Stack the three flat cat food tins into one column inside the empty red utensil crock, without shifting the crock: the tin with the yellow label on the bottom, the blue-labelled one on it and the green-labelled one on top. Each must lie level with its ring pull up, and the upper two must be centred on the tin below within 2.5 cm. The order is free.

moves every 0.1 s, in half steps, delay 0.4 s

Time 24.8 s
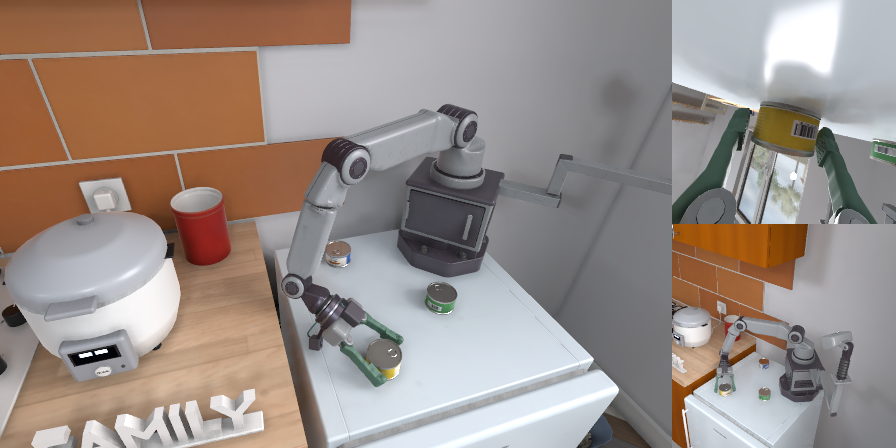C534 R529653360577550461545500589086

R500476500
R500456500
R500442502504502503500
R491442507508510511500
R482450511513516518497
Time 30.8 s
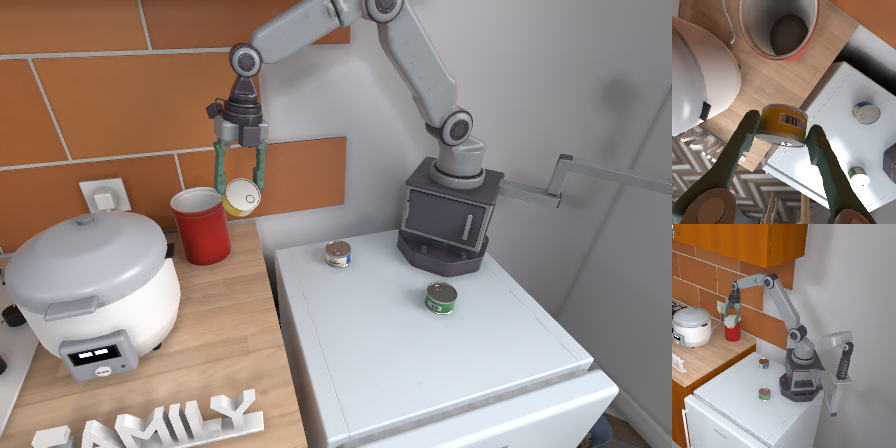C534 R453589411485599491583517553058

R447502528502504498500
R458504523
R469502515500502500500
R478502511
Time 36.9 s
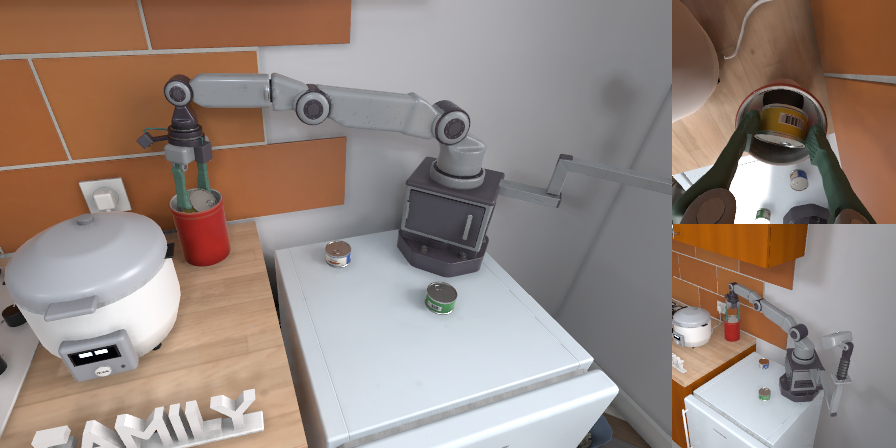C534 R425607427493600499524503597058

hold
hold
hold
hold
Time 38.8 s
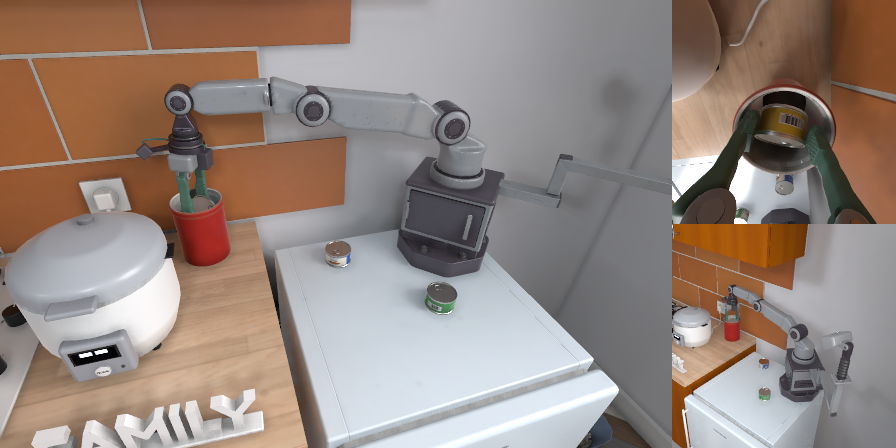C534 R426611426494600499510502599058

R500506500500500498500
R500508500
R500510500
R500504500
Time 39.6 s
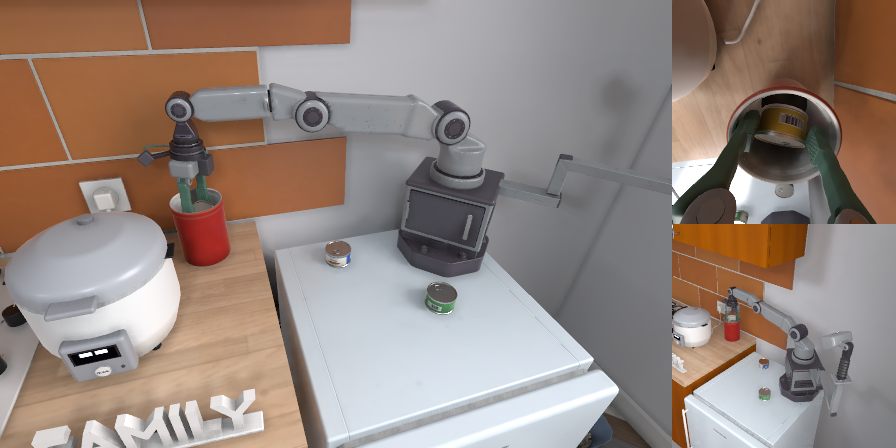C534 R426614426495600499510502599058

R500526500
R500532500500500498500
R500536500
R500536500
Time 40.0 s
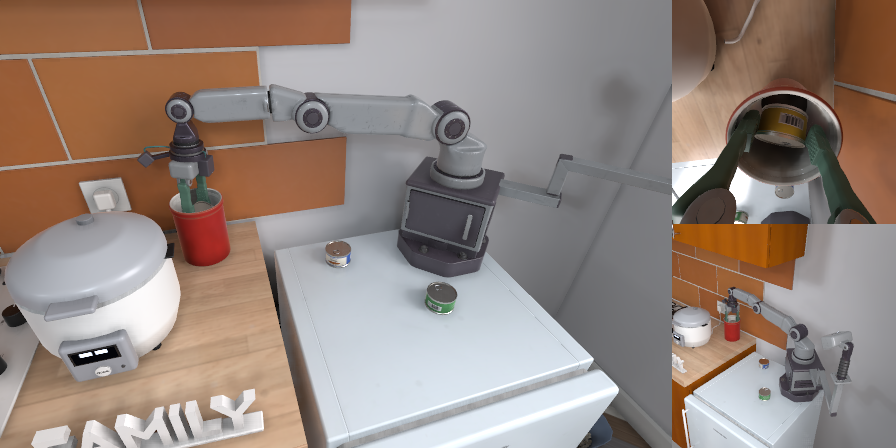C534 R426615426495600499510502599058

R500530500
R500526500
R498516500
R500510500
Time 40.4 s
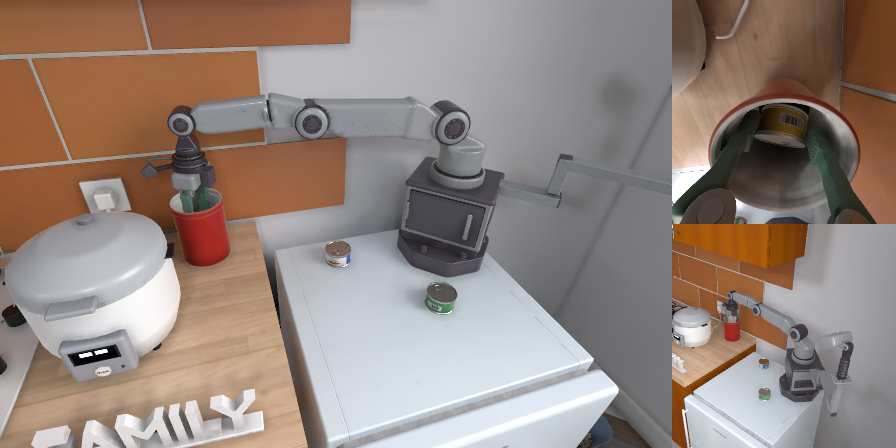C534 R426622426496600499510501599058

R500504500
R500504500500500500510
R500504500500500500505
hold
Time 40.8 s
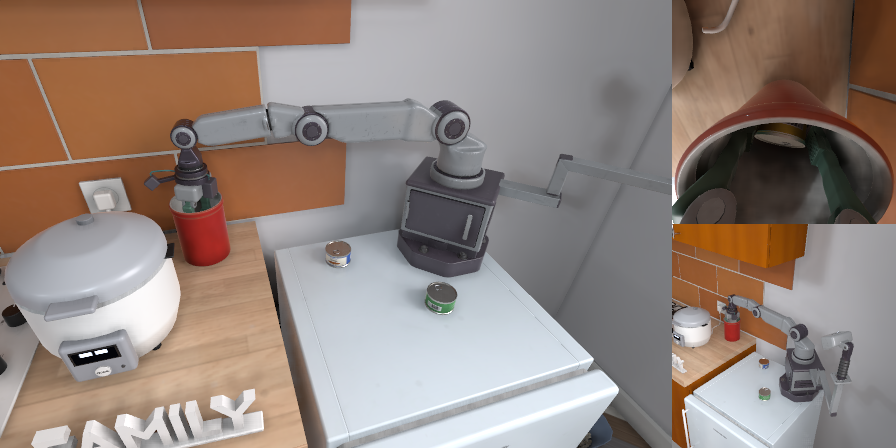C534 R426628426496600499510501599058

hold
hold
hold
R500500498
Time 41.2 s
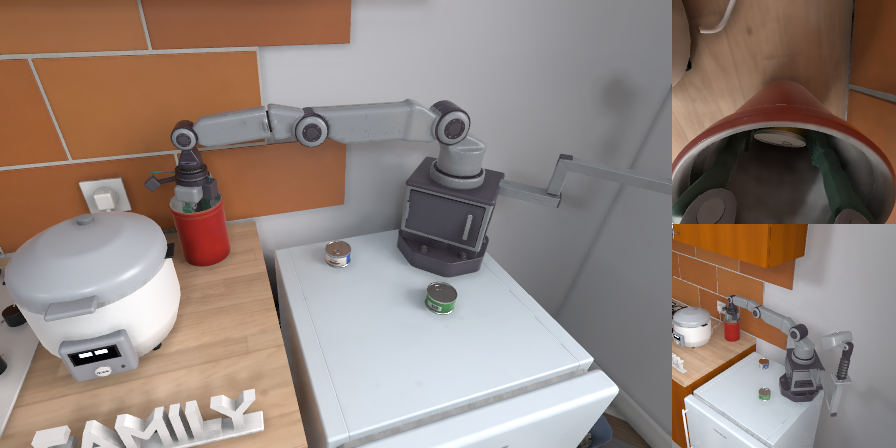C534 R426628427496600499510501599062

R500498498
R500496498
R500490498
R500486498
R498484500
R500486500500500500494
R500490500
R500494500
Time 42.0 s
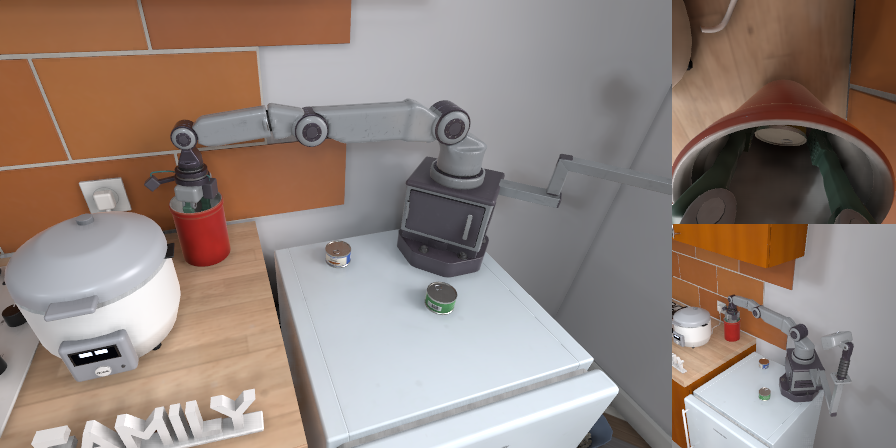C534 R426627426496600499510501599062

hold
R500500502
hold
hold
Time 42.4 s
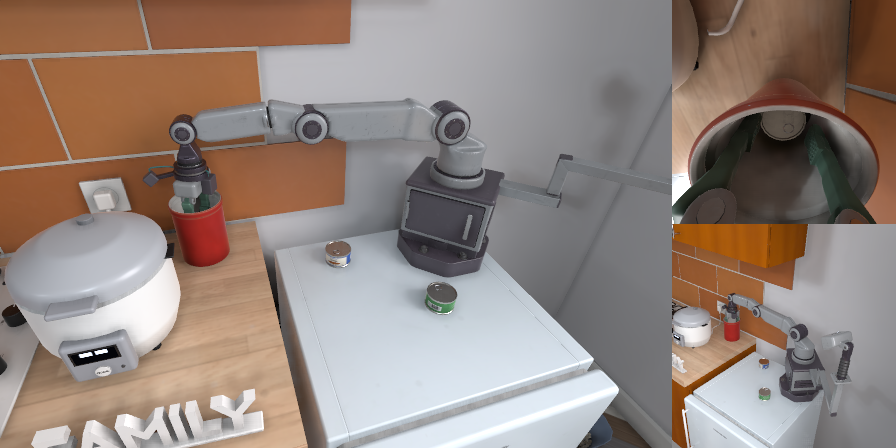C534 R426625426496600499510501599056

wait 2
R500490500
R500474498
R500454498500500502500
R500438500
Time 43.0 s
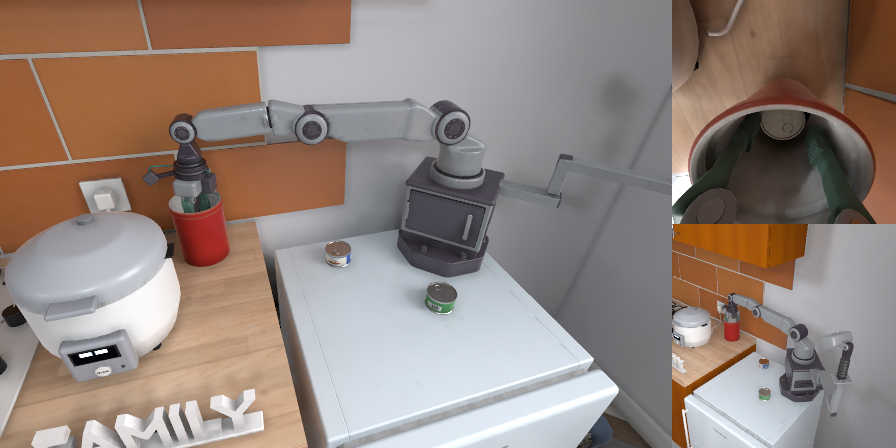C534 R426625427496600499510501599056

R500428502499500504500
R502428500
R512440500504496501500
R520452501506490499500
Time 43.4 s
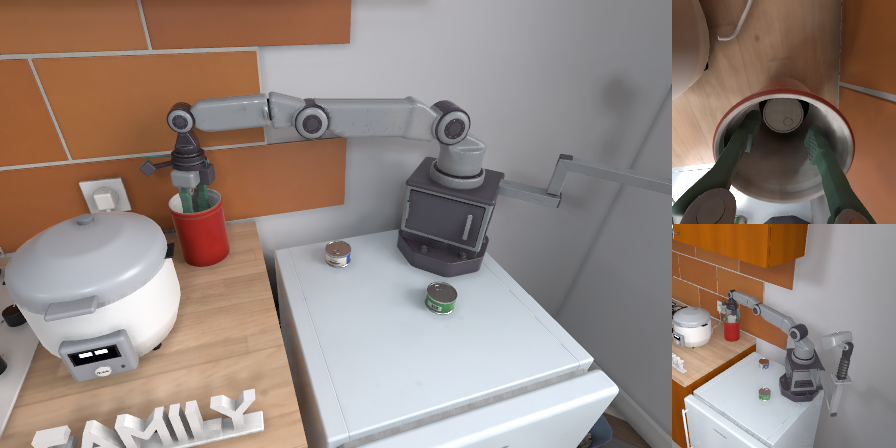C534 R426617426495600499510502599056

R530462503507488497500
R540472503509486495500
R553482501511482492500
R569490501514478488500
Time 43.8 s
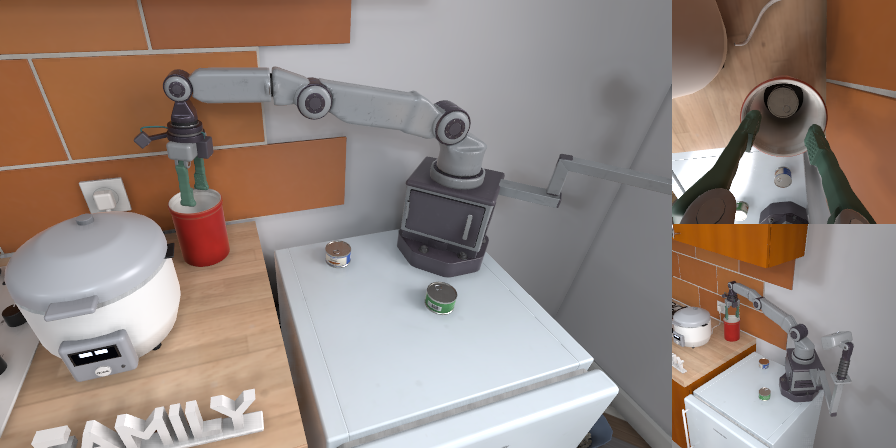C534 R427603426494600500508500600056

R579498503514474486504
R583506502517472485500
R581516499517472483508
R577522499515472482500
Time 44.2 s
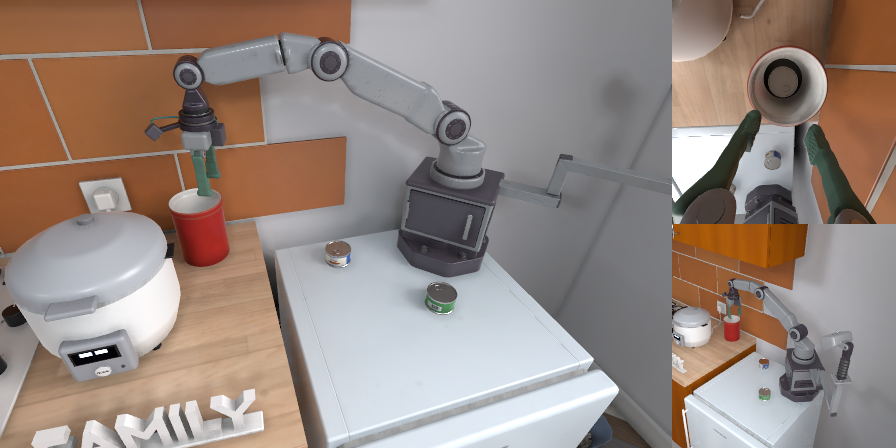C534 R437598427498600507495493600056

R575528500515472480506
R571534500515472480500
R567538499514472478506
R563542500512472478500
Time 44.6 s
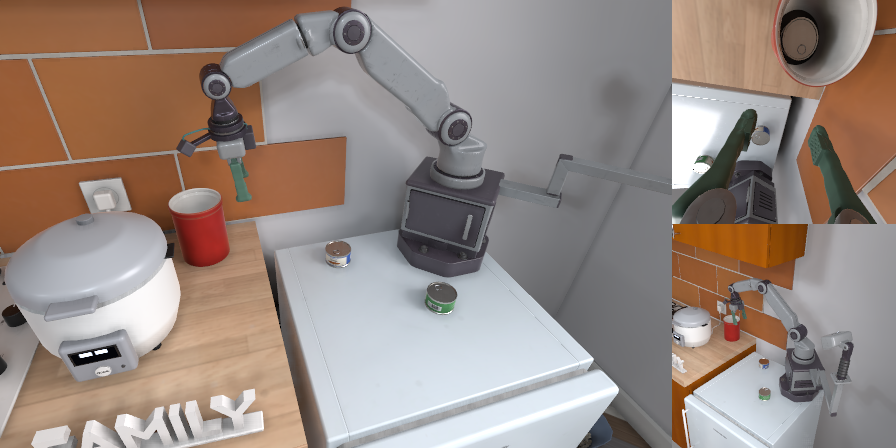C534 R455600427506598519473483595065

R562546502512474478505
R559548502512474476500
R556552503512474476500
R556556505510474475500
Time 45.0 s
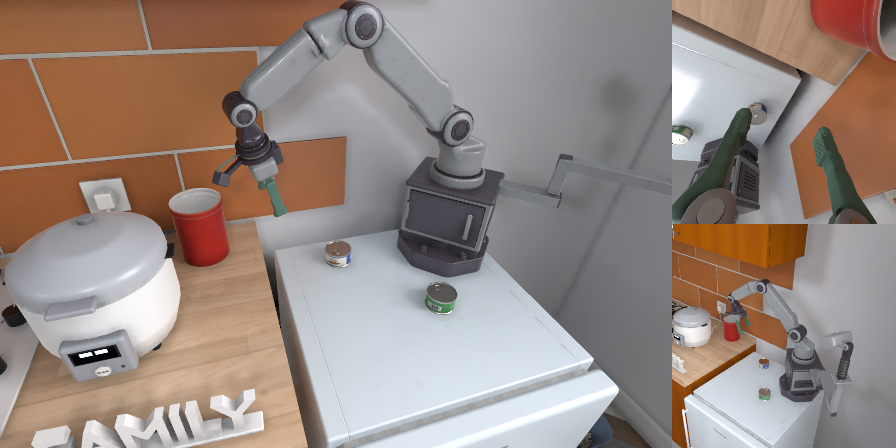C534 R470607426515594532450479584077

R554560507508476475500
R551564508509476473500
R551566512509478473500
R546564514508480477500
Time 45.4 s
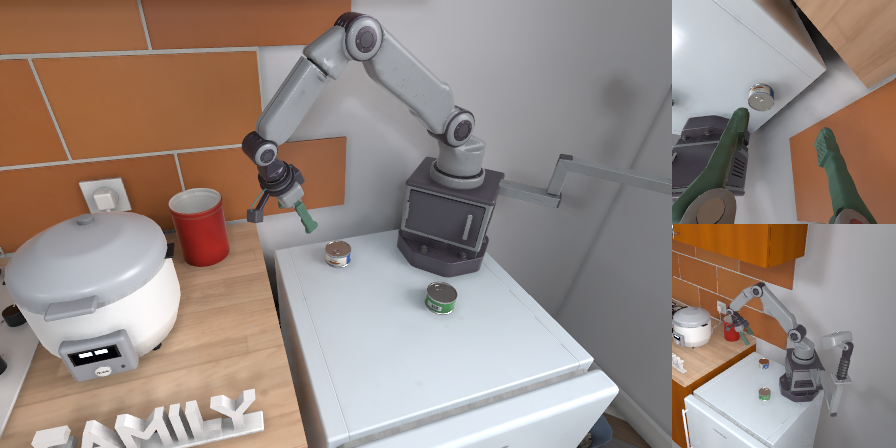C534 R483618427523587544431483570082

R540554513505484481500
R529538509502490486500
R515522507501494492500
R506510503
